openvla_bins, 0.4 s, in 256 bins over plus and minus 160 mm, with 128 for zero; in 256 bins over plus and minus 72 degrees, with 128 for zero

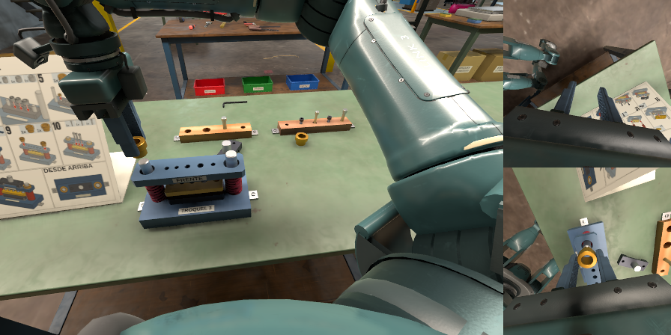R -194 -43 353, 1 73 68, -13 -68 73, 32. L -496 83 120, 0 73 68, -79 -42 45, 40. Base. Head -32 43. Camera 381, 0 -73 -68

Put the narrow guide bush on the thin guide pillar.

128 135 133 128 128 128 52 128 128 128 128 128 128 92 128 128 128 128 128
